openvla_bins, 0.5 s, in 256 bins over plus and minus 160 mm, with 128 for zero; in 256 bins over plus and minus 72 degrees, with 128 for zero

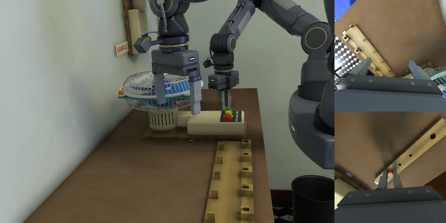R 206 -20 1217, 8 94 32, 78 -26 58, 15. L 23 -18 769, 8 95 31, -62 -20 76, 110. Base. Camera 407, -8 -95 -31

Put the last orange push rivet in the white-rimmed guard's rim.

128 128 128 128 128 129 23 128 128 128 128 128 128 255 128 128 128
